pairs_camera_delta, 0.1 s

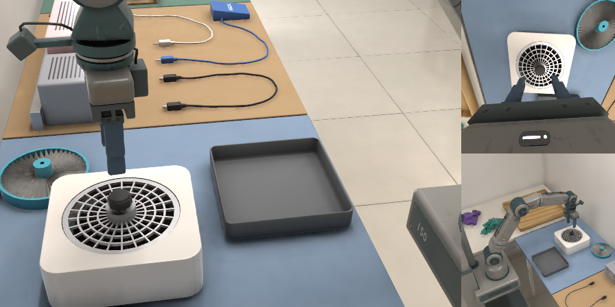R -146 -5 729, -4 83 55, -28 -54 80, 56. Camera 1392, 0 -82 -57

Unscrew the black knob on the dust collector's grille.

position x=-3 y=+16 z=+13 rotation rx=+1.5 ry=+6.2 rz=+2.5
